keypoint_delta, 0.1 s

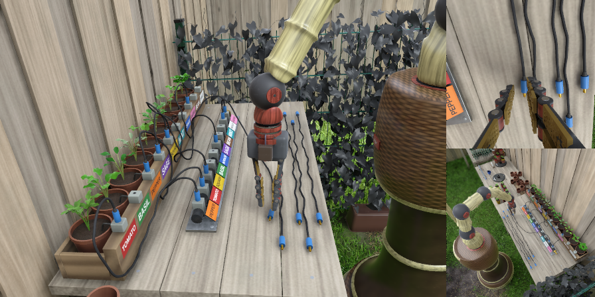R 75 530 744, -2 100 -7, 97 0 -25, 22. Base. Camera 579, -3 45 89, 100 7 0

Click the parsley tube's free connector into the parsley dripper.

R504516508505500498496500500 B500500500
